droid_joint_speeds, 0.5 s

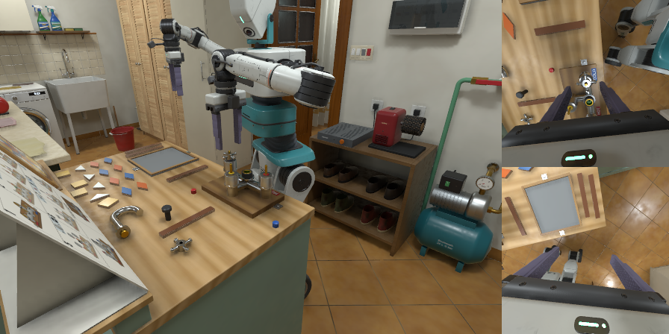R joints 128 50 -102 111 -62 97 -120, 384 -217 259, 0 0 -100, 0 -100 0, 128. L joints 97 71 -80 135 103 -100 -3, 310 269 156, 0 0 -100, -93 -37 -1, 70. Torso joints 368. Base. Camera 584 1122 481, -35 -84 -42, -92 39 -2

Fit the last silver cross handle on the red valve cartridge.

[0.00, 0.00, 0.00, 0.00, 0.00, 0.00, 0.00, 0.00, -0.09, 0.13, 0.02, -0.52, -0.18, -0.08, -0.66, 0.42, 0.001, 0.000, 0.000, 0.000]
